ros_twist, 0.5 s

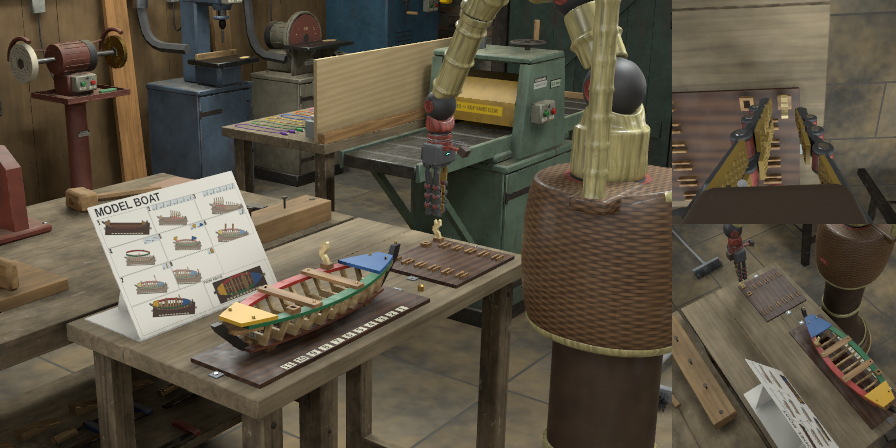R 589 -174 96, 0 0 -100, 2 -100 0, 27. Camera -837 1945 828, 62 -73 -29, -77 -64 0

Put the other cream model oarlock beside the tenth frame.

twist: {linear: {x: 0.000, y: -0.001, z: -0.040}, angular: {x: -0.01, y: -0.01, z: 0.02}}
gripper: {position: 0.027}
